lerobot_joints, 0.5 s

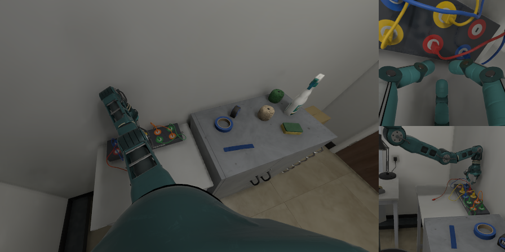R joints -21 59 44 -19 -109 -73, 619 221 139, 2 35 -93, 2 93 35, 24, tips 0 -20 153, 17 10 152, -18 10 153. Torso joints 665. Base. Camera 103 -17 752, 59 -14 -79, -23 -97 0
{"j1.pos": -20.9, "j2.pos": 59.0, "j3.pos": 44.4, "j4.pos": -19.1, "j5.pos": -109.4, "j6.pos": -72.6, "grip.pos": 16, "thumb_x.pos": 0.0, "thumb_y.pos": -20.2, "thumb_z.pos": 152.6, "index_x.pos": 17.1, "index_y.pos": 9.9, "index_z.pos": 152.5, "middle_x.pos": -17.5, "middle_y.pos": 10.1, "middle_z.pos": 152.9, "t1.pos": 665.0, "forward.pos": 0.0, "left.pos": 0.0, "turn_left.pos": 0.0}

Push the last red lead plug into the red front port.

{"j1.pos": -22.3, "j2.pos": 58.4, "j3.pos": 45.9, "j4.pos": -21.9, "j5.pos": -109.9, "j6.pos": -81.6, "grip.pos": 16, "thumb_x.pos": 0.0, "thumb_y.pos": -20.2, "thumb_z.pos": 152.7, "index_x.pos": 17.3, "index_y.pos": 10.1, "index_z.pos": 153.0, "middle_x.pos": -17.5, "middle_y.pos": 10.1, "middle_z.pos": 152.5, "t1.pos": 664.8, "forward.pos": 0.0, "left.pos": 0.0, "turn_left.pos": 0.0}
